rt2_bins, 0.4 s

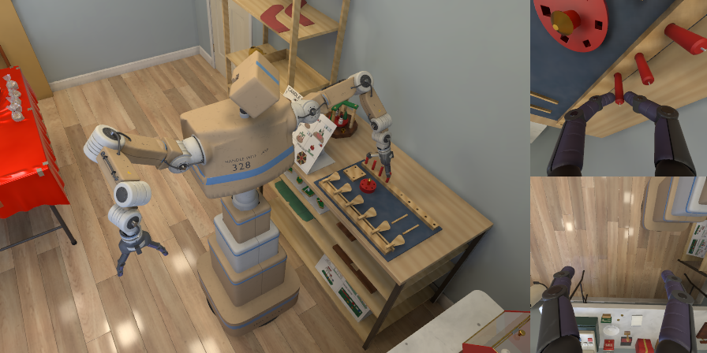R 288 -520 347, 0 0 -100, 0 100 0, 126, tips 0 -74 146, 0 74 147. L 221 687 88, 26 26 -93, -71 70 0, 12, tips 0 16 145, 0 -13 144. Base. Camera 1035 -532 1417, -59 36 -72, 51 86 2

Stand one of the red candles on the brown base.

0 128 128 128 128 128 128 0 128 128 128 128 128 128 129 128 126 128 128 128 212 128 126 128 128 130 128 128 128 128
